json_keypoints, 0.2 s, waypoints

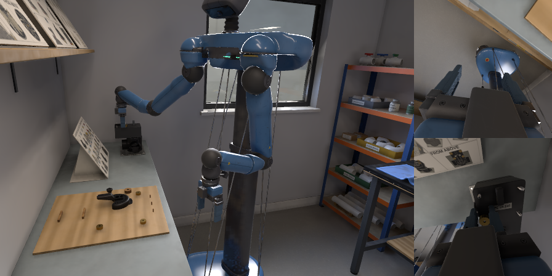R 251 -787 1061, 0 1 -100, -33 -94 0, 28. L 300 234 954, 0 0 -100, 0 -100 0, 94. Base. Camera 880 945 1541, -59 -75 -30, -80 61 4
{"right": {"points": [250.9, -787.5, 1180.9, 258.5, -764.1, 1061.0, 242.7, -809.6, 1060.8]}, "left": {"points": [300.2, 233.7, 1073.8, 300.6, 176.9, 953.7, 300.2, 290.9, 953.8]}, "base": [0.0, 0.0, 0.000]}

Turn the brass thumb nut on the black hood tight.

{"right": {"points": [235.7, -776.3, 1180.4, 243.6, -753.2, 1060.4, 227.8, -798.7, 1060.3]}, "left": {"points": [299.2, 233.7, 1074.1, 299.7, 176.9, 954.0, 299.3, 290.9, 954.2]}, "base": [0.3, -0.3, 0.000]}
